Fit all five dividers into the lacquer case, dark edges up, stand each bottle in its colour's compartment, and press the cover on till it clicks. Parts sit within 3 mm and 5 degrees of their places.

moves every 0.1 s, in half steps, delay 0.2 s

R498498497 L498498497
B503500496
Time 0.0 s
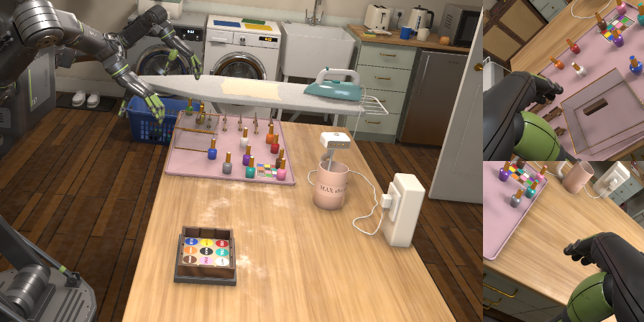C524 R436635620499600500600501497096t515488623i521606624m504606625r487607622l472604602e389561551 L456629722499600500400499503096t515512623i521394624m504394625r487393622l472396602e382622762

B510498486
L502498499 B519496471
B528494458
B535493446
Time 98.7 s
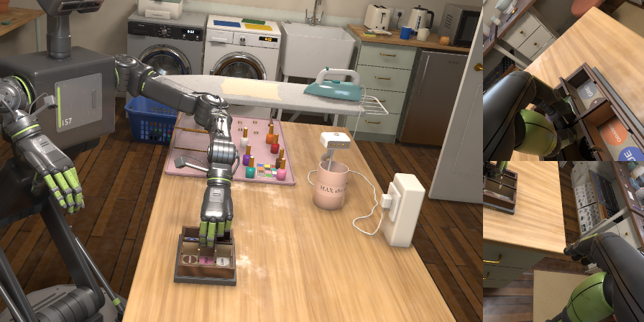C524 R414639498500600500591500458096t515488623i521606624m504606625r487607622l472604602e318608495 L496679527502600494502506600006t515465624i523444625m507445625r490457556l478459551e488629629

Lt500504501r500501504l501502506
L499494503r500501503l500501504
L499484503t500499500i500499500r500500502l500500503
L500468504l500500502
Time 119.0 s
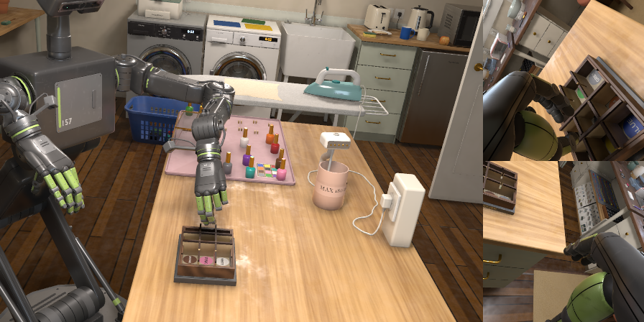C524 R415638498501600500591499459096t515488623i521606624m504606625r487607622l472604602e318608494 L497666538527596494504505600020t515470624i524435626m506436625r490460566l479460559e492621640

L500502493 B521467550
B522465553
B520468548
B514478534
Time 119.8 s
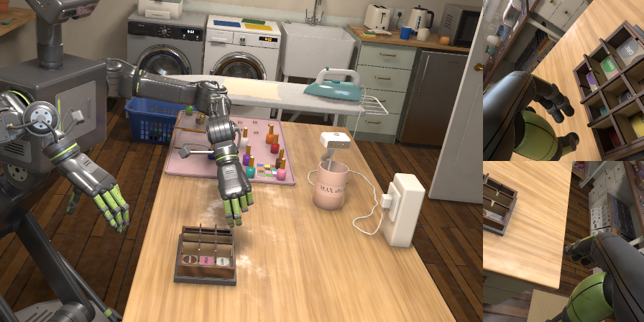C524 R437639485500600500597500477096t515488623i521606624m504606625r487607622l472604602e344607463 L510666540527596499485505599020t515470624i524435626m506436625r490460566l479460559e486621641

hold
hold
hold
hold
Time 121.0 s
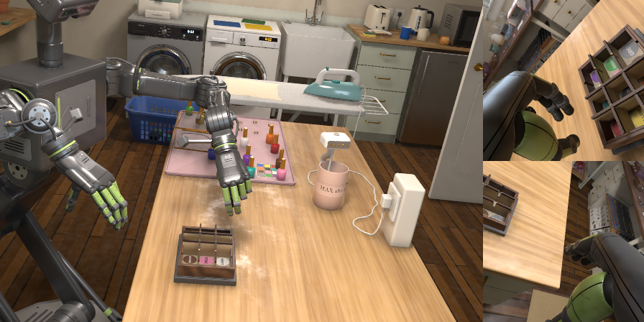C524 R437639485500600500597500477096t515488623i521606624m504606625r487607622l472604602e344608463 L508657550527596500480506598025t515473624i524433626m506433625r490460566l479460559e486618648

L486482604498482504500
L485488605500482504500e474488596
L486494607500480504500
L485496610498480504500
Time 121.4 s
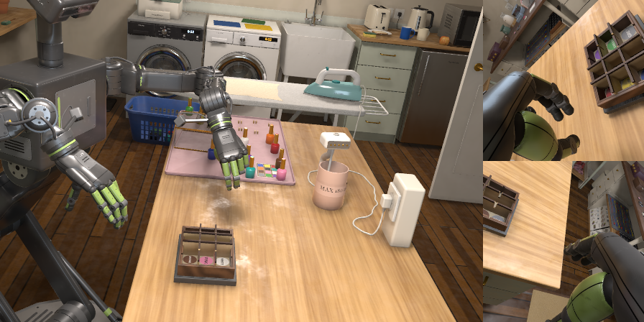C524 R437639486500600500597500477096t515488623i521606624m504606625r487607622l472604602e344608463 L505654573524597502466507594025t515473624i524433626m506433625r490460566l479460559e481616668

L484498608498482504500
L487500609499480506500
L487500609499480506500
L486500607499482506500
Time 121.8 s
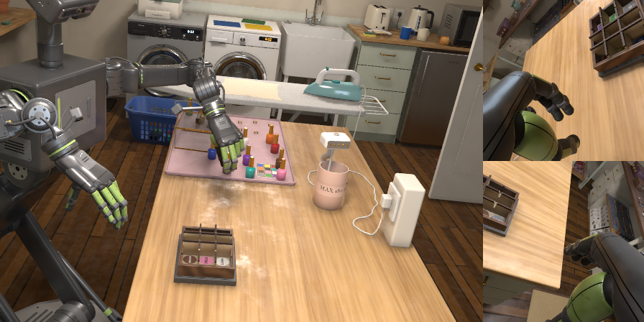C524 R437638486500600500597500477096t515488623i521606624m504606625r487607622l472604602e344608463 L503653594522597503454508588025t515473624i524433626m506433625r490460566l479460559e470616689

L483498606499482503500
L483498606499480503500
L485498605498480504500
L486500607498482504500
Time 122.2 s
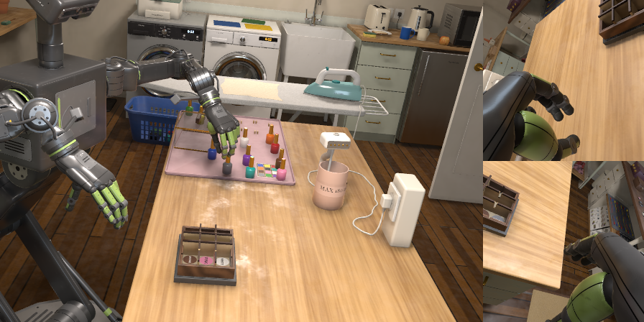C524 R437638486500600500597500477096t515488623i521606624m504606625r487607622l472604602e344608463 L499653618519598505441508581025t515473624i524433626m506433625r490460566l479460559e451615707

L486500607498482504500
L485498605498482504500
L486498604498482501500
L486500604498480501500e399494518
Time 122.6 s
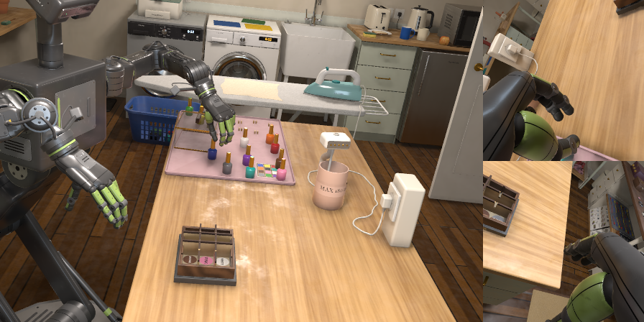C524 R437638486500600500597500477096t515488623i521606624m504606625r487607622l472604602e344608463 L495653644516599505429508570025t515473624i524433626m506433625r490460566l479460559e427612718

L485500605498480504500e402500511
L486498604498482504500e411502505
L485500605498482504500e416502499
L485500605497480502500e425500494
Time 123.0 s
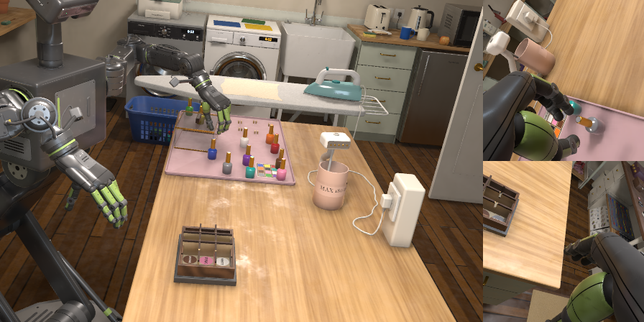C524 R437638486500600500597500477096t515488623i521606624m504606625r487607622l472604602e344608463 L492653665514599505421508560025t515473624i524433626m506433625r490460566l479460559e405612720

L485500605497480502500e435508492
L486498604498482501500
L486500604499482503500
L486500604497480502500
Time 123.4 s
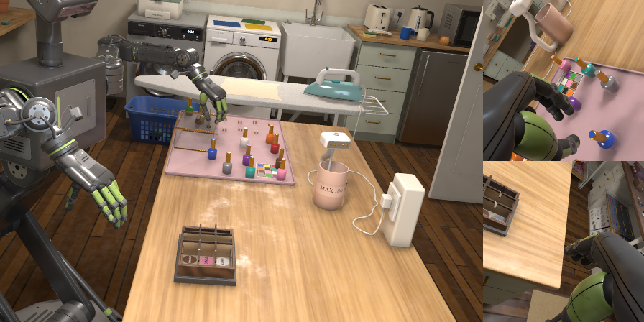C524 R437638486501600500597499477096t515488623i521606624m504606625r487607622l472604602e344608463 L488654691512599504412508546025t515473624i524433626m506433625r490460566l479460559e390613719

L485498605497480502500
L484498604498480501500
L484498604498480501500e485512495
L484500604497482502500
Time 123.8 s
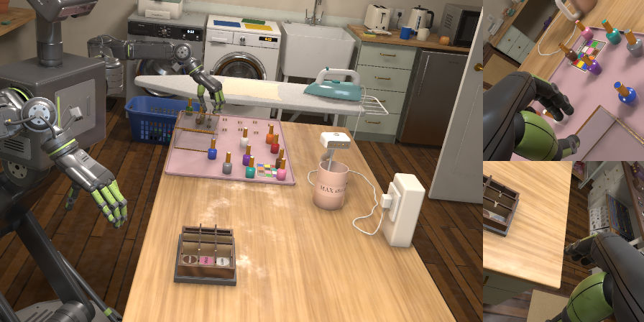C524 R437638486501600500597500477096t515488623i521606624m504606625r487607622l472604602e344608463 L484653715510599503406509532025t515473624i524433626m506433625r490460566l479460559e383614717

L485502605497482502500
L485502605497480502500
L485504602498480501500
L485508602498480501500
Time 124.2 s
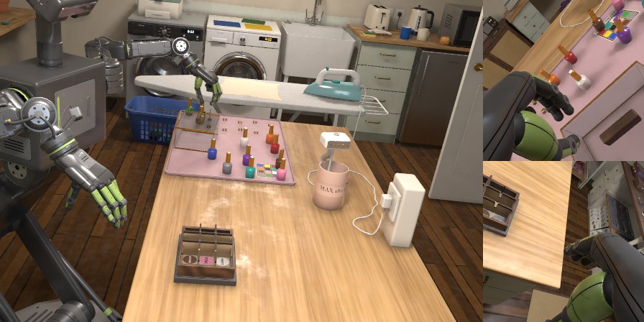C524 R437638486501600500597499477096t515488623i521606624m504606625r487607622l472604602e344608463 L480654735509600501402508520025t515473624i524433626m506433625r490460566l479460559e383616717

L485514602498482501500
L486520600498482501500
L487532587499484503500
L490540569499486503500
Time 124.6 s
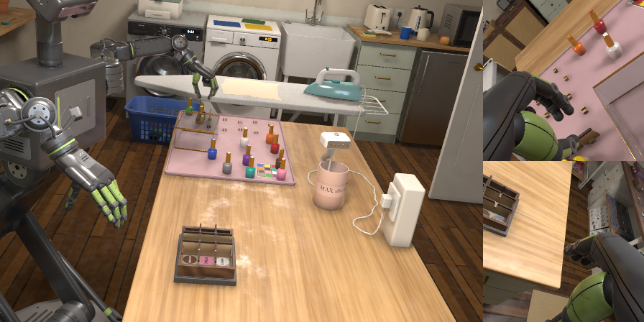C524 R437638486501600500597499477096t515488623i521606624m504606625r487607622l472604602e344608463 L476657758508600500400508505025t515473624i524433626m506433625r490460566l479460559e389618718

L496538541
L498528516502496499500
L501514502
hold
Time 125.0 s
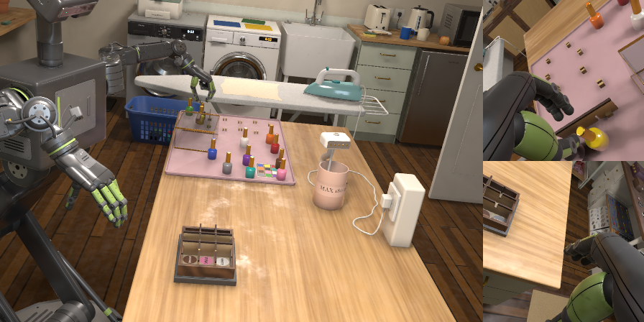C524 R437638486501600500597499477096t515488623i521606624m504606625r487607622l472604602e344608463 L474666769507600499400507498025t515473624i524433626m506433625r490460566l479460559e394621719

hold
hold
hold
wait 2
L502498492
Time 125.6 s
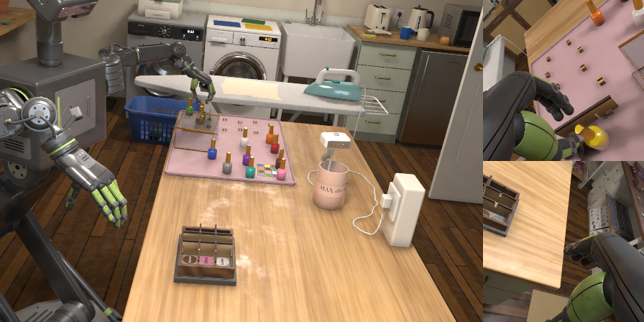C524 R437638486501600500597500477096t515488623i521606624m504606625r487607622l472604602e344608463 L474666769507600500400507498025t515473624i524433626m506433625r490460566l479460559e394621719

hold
hold
hold
L502510499
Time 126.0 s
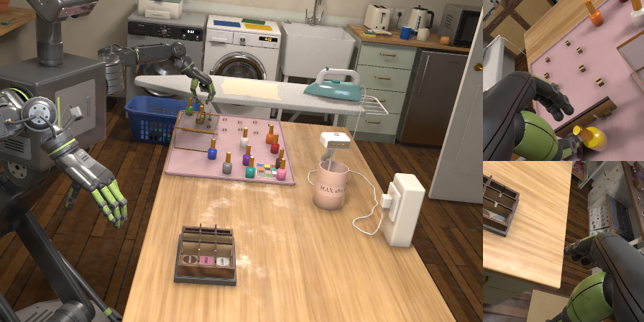C524 R437638486501600500597499477096t515488623i521606624m504606625r487607622l472604602e344608463 L474667768507600500400507498025t515473624i524433626m506433625r490460566l479460559e393621719

L504522500501500502500i500501500
L503526498t500494499i499503499m500502499
L501524497t500498500i500502500m500503500
L501514497t500494499i499503499m500502499r500500499
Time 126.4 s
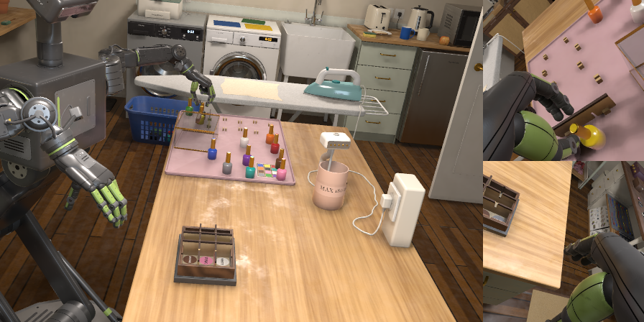C524 R437638486501600500597500477096t515488623i521606624m504606625r487607622l472604602e344608463 L474672768507600500400507498022t515471624i524435625m506434624r490460566l479460559e394623719

Lt501488497i499506499m500505499r500500497l500500498
L501498497t500499500i500501500m501500500r500499500l500501500
Lt500496499i500502500m500502500r500499499l500500499
Lt501492497i500506498m500504498r500499497l500500498
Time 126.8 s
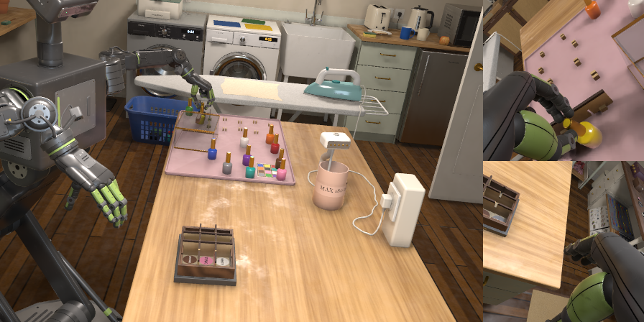C524 R437638486501600500597499477096t515488623i521606624m504606625r487607622l472604602e344608463 L474673768507600500400507498012t515464623i523438625m506437624r490460564l479461558e394624719

Lt502485495i499509497m499508497r500500497l501499497
L502488499r500500497
L501476497r500500497l501499498
L502468496i498510497m500502500l500500498
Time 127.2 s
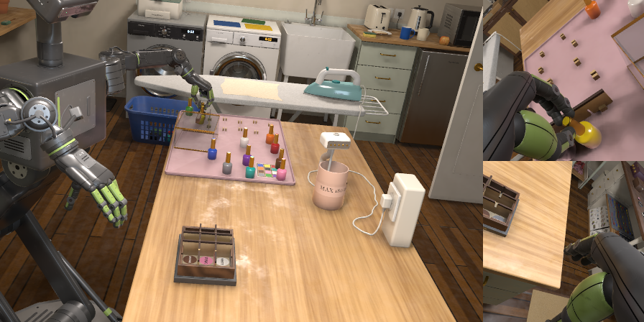C524 R437638486501600500597500477096t515488623i521606624m504606625r487607622l472604602e344608463 L474672768507600500400507498006t515461622i524439625m506443622r490459562l479460556e394623719

L501466497i498511497m500502500r500499497l500500498
L501476497r500499497l500500498
Lt503488496i498512496l500499498
hold
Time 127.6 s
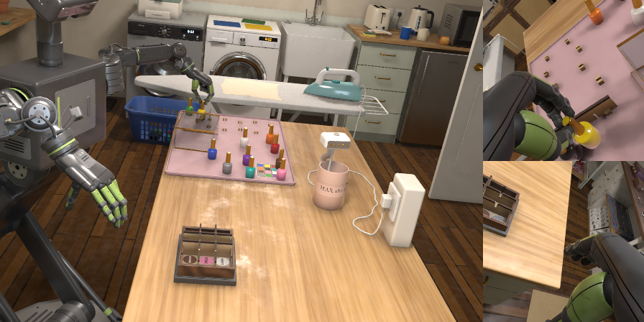C524 R437638486501600500597499477096t515488623i521606624m504606625r487607622l472604602e344608463 L474666768507600500400507498005t514461622i524439625m506444622r490459559l479460553e394621719

Lm500503500r500499498l500499498
L500498496
L494498487
L483500478t504486496i498513496
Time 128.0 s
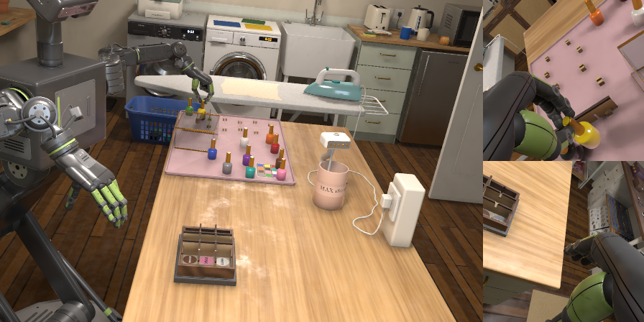C524 R437638486501600500597500477096t515488623i521606624m504606625r487607622l472604602e344608463 L474667768507600500400507498004t514461622i524439625m505446623r490458556l478459551e393621719

L469502460
L459506448
L462512453t504485494i497515495m500503498
L475520466
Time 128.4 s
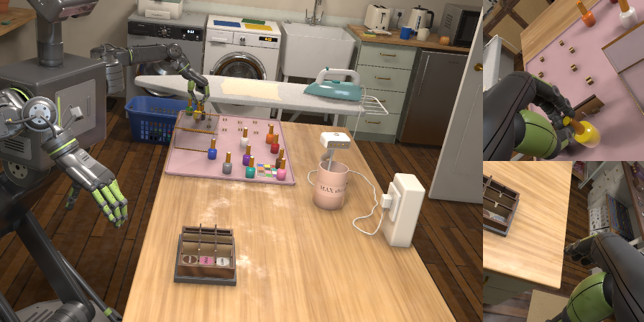C524 R437638486500600500597500477096t515488623i521606624m504606625r487607622l472604602e344608463 L468668761507600501400507498003t514461623i524439626m505446623r490458556l478459551e383622716

L491522482
L500520496
L502512499t505486495m500502500
hold
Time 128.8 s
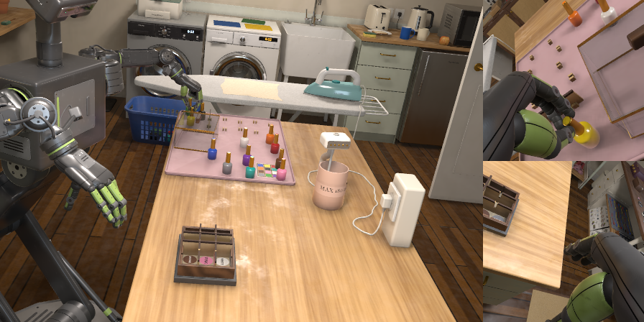C524 R437638486501600500597500477096t515488623i521606624m504606625r487607622l472604602e344608463 L465673756507600500400507498003t514461623i523439626m505447622r490458556l478459551e378624714

hold
L500502500t502492498i499508498m500501500
Lt500499500i500499500m500499500
Lt500502500i500497500m500497500
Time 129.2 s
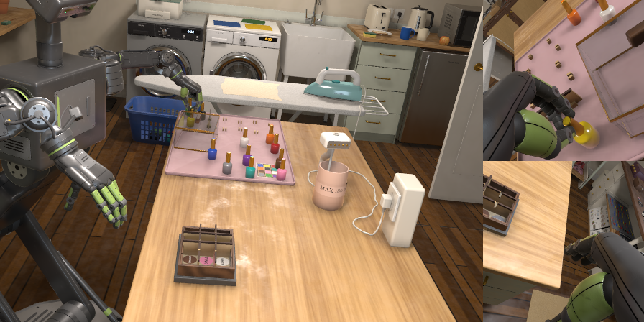C524 R436638486501600500597499477096t515488623i521606624m504606625r487607622l472604602e344608463 L465673756507600500400507498003t514461623i523439626m505448622r490458556l478459551e378624714

Lt500504500i500495500m500495500
Lm500495500
hold
Lm500499500
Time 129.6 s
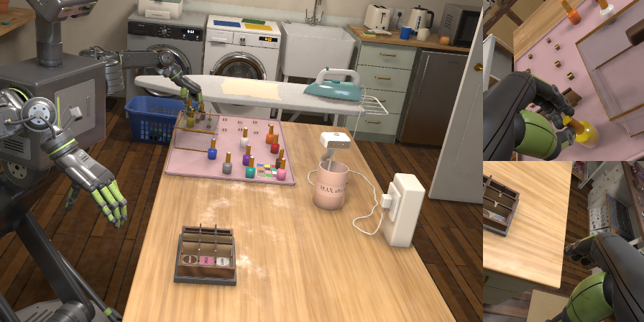C524 R437638486501600500597500477096t515488623i521606624m504606625r487607622l472604602e344608463 L465673756507600500400507498011t514465623i524434626m505443622r490458556l478459551e378624714

hold
L502492496i500501500
L502484496
L504470500t500504500i500500499m500496501r500502503l501502502
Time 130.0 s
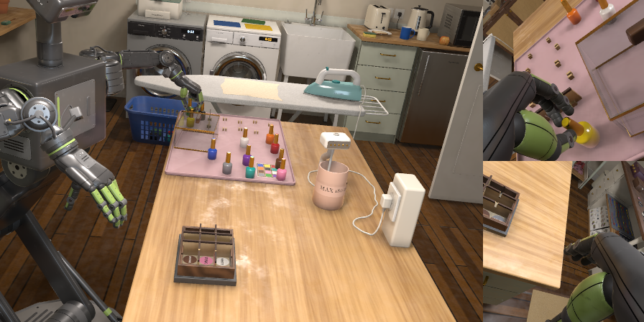C524 R437638486501600500597499477096t515488623i521606624m504606625r487607622l472604602e344608463 L465672756507600500400507498013t514466623i524434626m505442622r490458556l478459551e378624714

L508458505t501505500m501495502r500502506l501502505
L526462514t501505501m501494503r500501505l500501504
L551478531i500501500r500500503l500501503
L569494544499500498500i500501500m500497501r500500502l500500502
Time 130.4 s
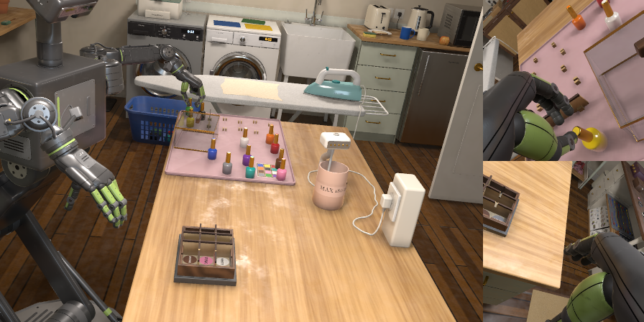C524 R436638486501600500597499477096t515488623i521606624m504606625r487607622l472604602e344608463 L467665758507600500400507498019t515470624i524434625m506438624r490460561l479461555e380621716

L575504547r500500502
L563520538l500500502
L539540523r500500502
L516544511r500500502l500500502
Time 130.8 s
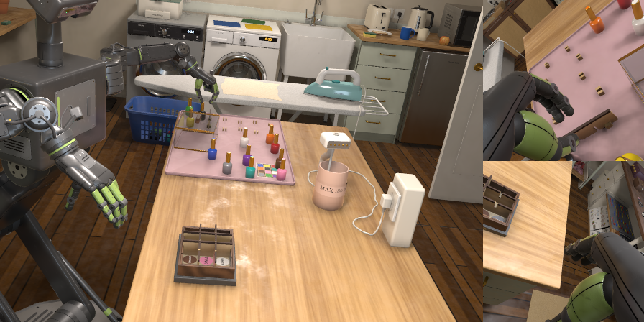C524 R437638486500600500597500477096t515488623i521606624m504606625r487607622l472604602e344608463 L483668768507600499400507499022t515471624i524435625m506435625r490459563l478461557e400621720

L506532501r500500502
L502516499r500500502l501500502
L501504497
hold
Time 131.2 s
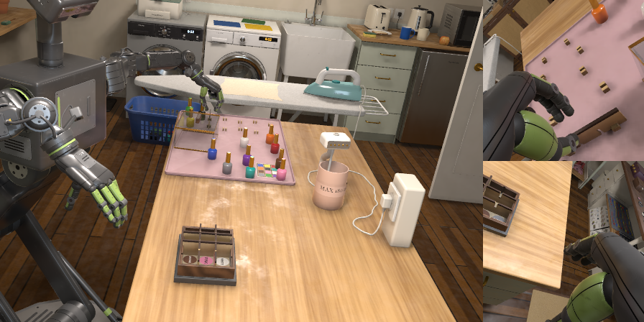C524 R437638486501600500597499477096t515488623i521606624m504606625r487607622l472604602e344608463 L484675769507600500400507498022t515471624i524435625m506435625r490459565l479461559e404624720

L501498497
hold
L501504497
L500514496
L500522496501500497500t500497499m500501500
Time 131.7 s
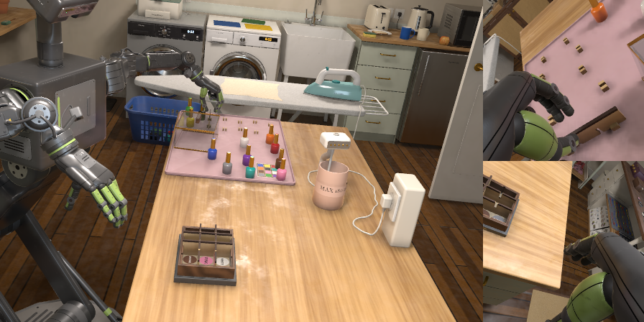C524 R437638486501600500597500477096t515488623i521606624m504606625r487607622l472604602e344608463 L484675769507600500400507498022t515471624i524435625m506435625r490459566l479461560e403625720

L500526496t501493498i500502499m500503499r500500498l500500498
L501518497t500498500i499500500m500501500r500501500l500500499
L499506498t500496499i500502499m500502499r500500499
Lt500494499i499503500m500503499r500500497l500500498
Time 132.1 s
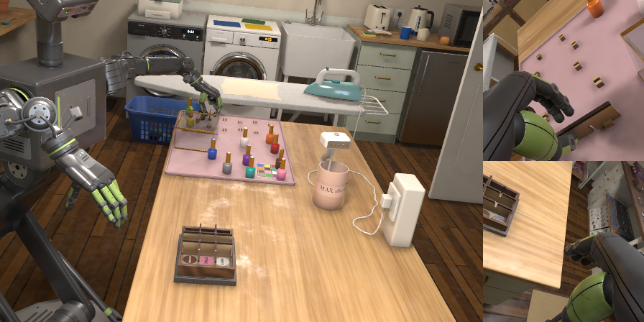C524 R437638486501600500597500477096t515488623i521606624m504606625r487607622l472604602e344608463 L484681769509600500400509498016t515467624i523436625m506436625r490460565l479461559e403627719

Lt501491497i500505499l501500497
Lt500500501i500502501m500503501r500500502l500500501
L502498499t499502502i501502501
Lt499508502m500502501
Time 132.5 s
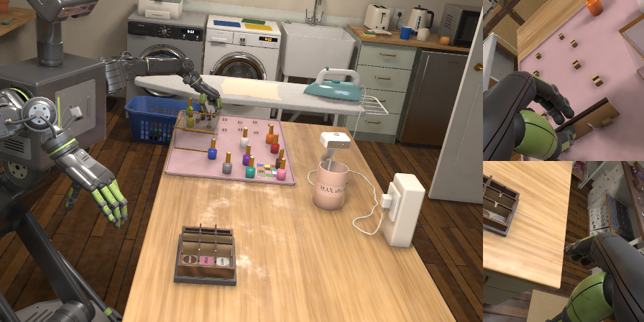C524 R437638486501600500597500477096t515488623i521606624m504606625r487607622l472604602e344608463 L484681769509600500400509498007t516461622i523440624m506439624r490460563l479461557e403627719

Li500504500m500504500
Li500505500m500505500
Li500505500
Li500505500m500505500
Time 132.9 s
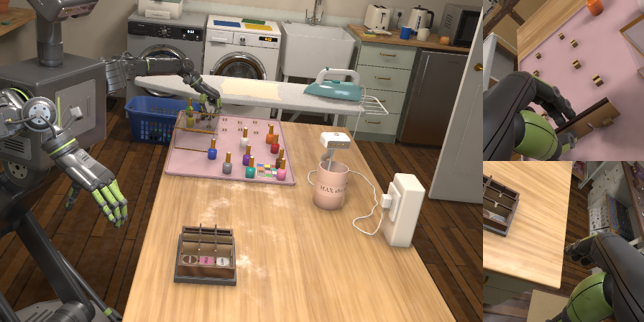C524 R437638486501600500597500477096t515488623i521606624m504606625r487607622l472604602e344608463 L484681769509600500400509498011t515469624i524442625m506443625r490460566l479461559e403627719

Li500505500m500505500
Lt501497500i500501500m500501500
Lt501492499i499503499m500502499r500500498l500500499
Lt500495500i500502500m500501500r499500500l501500500
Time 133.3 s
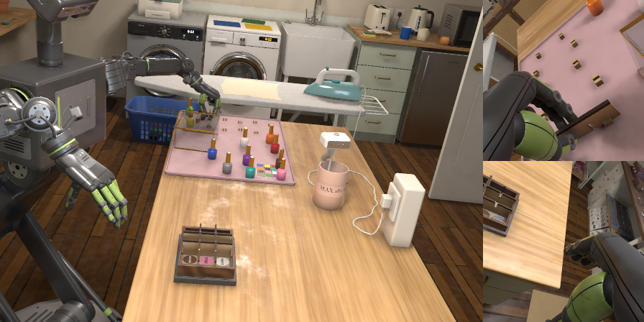C524 R437638486501600500597500477096t515488623i521606624m504606625r487607622l472604602e344608463 L484681769509600500400509498006t515469624i524448626m506448625r490460566l479461559e403627719

Lt500496500
Lt500499500m500501500l500500501
Lt501494498i499503498m500503498r500500498l500500499
Lt501490497i498505497m499505497r500500497l500500497
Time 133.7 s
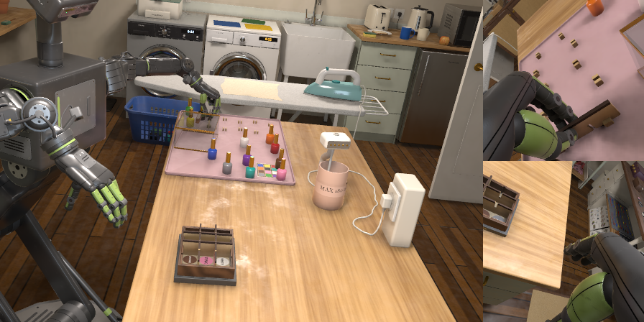C524 R437638486501600500597500477096t515488623i521606624m504606625r487607622l472604602e344608463 L484681769509600500400509498002t515465624i524449626m506448625r490460566l479461559e403627719

hold
L501494497t501489497i498506498m499505498r500500497l501499497
L501490497t501490497m500505498r500500497l501499498
L501482497l501499498
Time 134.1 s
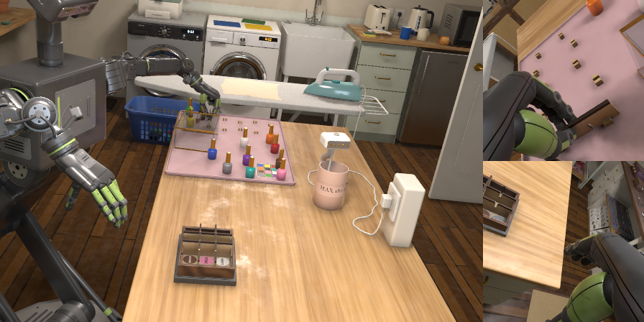C524 R437638486501600500597500477096t515488623i521606624m504606625r487607622l472604602e344608463 L484681769509600500400509499000t515464624i523449625m506449625r490460563l479461556e403627719

L501474497r500500497l500500498
L501472497
L501472497r500499497l500500498
L501480497
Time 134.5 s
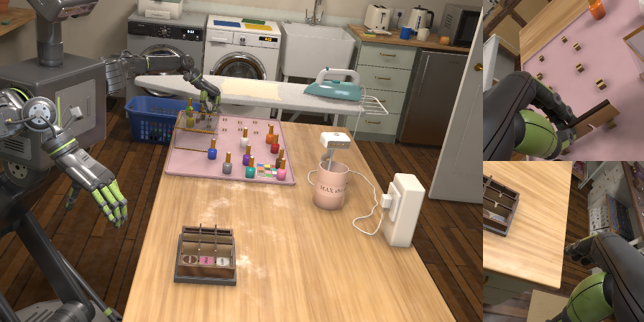C524 R437638486501600500597500477096t515488623i521606624m504606625r487607622l472604602e344608463 L484676769509600500400509498000t515464624i523449625m506449625r490460560l479460554e403625719

L501490497
Lr500499498l500499498
hold
hold
L501484497
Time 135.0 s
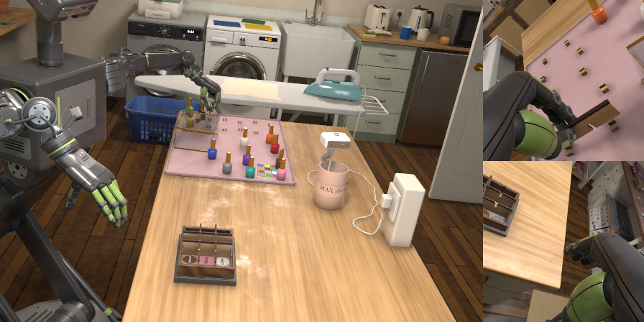C524 R437638486501600500597500477096t515488623i521606624m504606625r487607622l472604602e344608463 L484674769509600500400509498000t515464624i523449625m506449625r490458557l478459551e402624720

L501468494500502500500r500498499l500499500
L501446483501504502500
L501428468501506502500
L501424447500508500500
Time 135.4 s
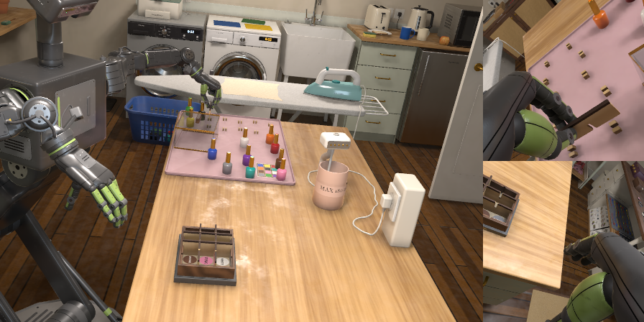C524 R437638486500600500597500477096t515488623i521606624m504606625r487607622l472604602e344608463 L484666767508600500400508500000t515464624i523449625m506449625r490457556l478458551e401622720

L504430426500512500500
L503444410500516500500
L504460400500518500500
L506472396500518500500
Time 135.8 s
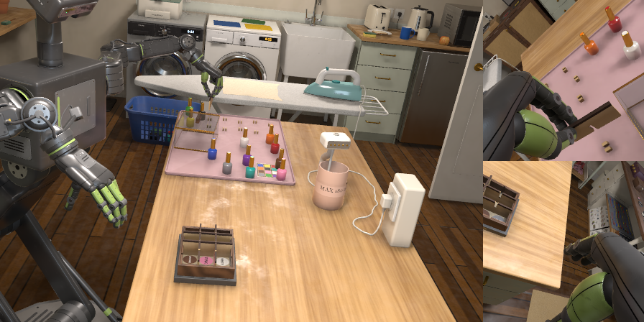C524 R437638486501600500597500477096t515488623i521606624m504606625r487607622l472604602e344608463 L485652750508600500401508510000t515462624i523450625m506450625r490457556l478458551e394617719

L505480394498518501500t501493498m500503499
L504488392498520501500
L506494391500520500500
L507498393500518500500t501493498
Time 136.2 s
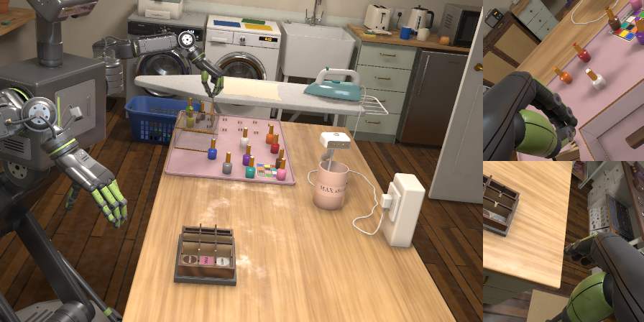C524 R437638486500600500597500477096t515488623i521606624m504606625r487607622l472604602e344608463 L486648727508600499403508524000t515460623i523451625m506452624r490457556l478458551e388615718

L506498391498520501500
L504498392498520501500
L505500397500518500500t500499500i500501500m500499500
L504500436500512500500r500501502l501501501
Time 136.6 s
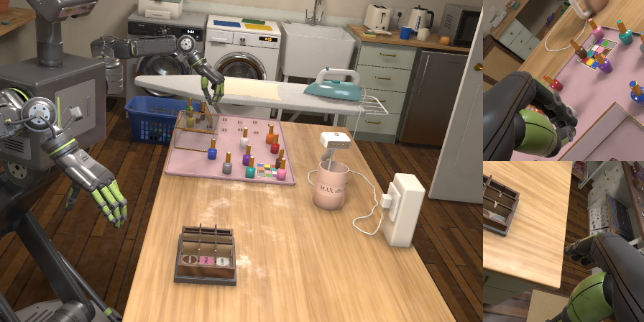C524 R437638486500600500597500477096t515488623i521606624m504606625r487607622l472604602e344608463 L486648706507600499407508536000t515460623i523451625m506452624r490457556l478458551e388614718

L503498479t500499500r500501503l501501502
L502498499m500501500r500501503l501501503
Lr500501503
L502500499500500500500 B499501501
